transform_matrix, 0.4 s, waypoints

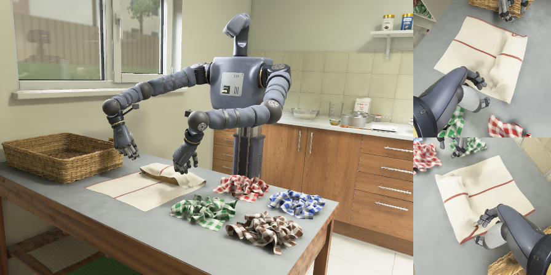R 561 -212 103, -62 1 -79, 62 63 -47, 27, tips 15 26 124, 24 68 125, 6 68 125, -10 40 66, -22 39 60. L 571 94 103, -62 0 -79, -59 66 46, 27, tips 15 -26 124, 24 -67 126, 6 -68 126, -10 -40 66, -22 -40 60. Base. Camera 1492 786 463, -81 -55 -21, -56 82 4
right matrix: -0.488 0.616 -0.619 0.561 0.778 0.629 0.013 -0.212 0.397 -0.475 -0.786 0.103; gripper: 0.027; thumb: 0.015 0.026 0.124; index: 0.024 0.068 0.125; middle: 0.006 0.068 0.125; ring: -0.010 0.040 0.066; little: -0.022 0.039 0.060
left matrix: -0.522 -0.587 -0.619 0.571 -0.748 0.664 0.002 0.094 0.410 0.464 -0.786 0.103; gripper: 0.027; thumb: 0.015 -0.026 0.124; index: 0.024 -0.067 0.126; middle: 0.006 -0.068 0.126; ring: -0.010 -0.040 0.066; little: -0.022 -0.040 0.060
base: 0.000 0.000 0.000

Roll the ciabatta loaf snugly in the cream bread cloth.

right matrix: -0.478 0.838 -0.263 0.511 0.868 0.496 0.002 -0.182 0.132 -0.228 -0.965 0.163; thumb: 0.015 0.025 0.124; ring: -0.010 0.040 0.065
left matrix: -0.623 -0.737 -0.263 0.553 -0.763 0.646 -0.001 0.118 0.170 0.200 -0.965 0.162; index: 0.024 -0.066 0.125; middle: 0.007 -0.068 0.126; ring: -0.010 -0.041 0.066; little: -0.021 -0.040 0.060
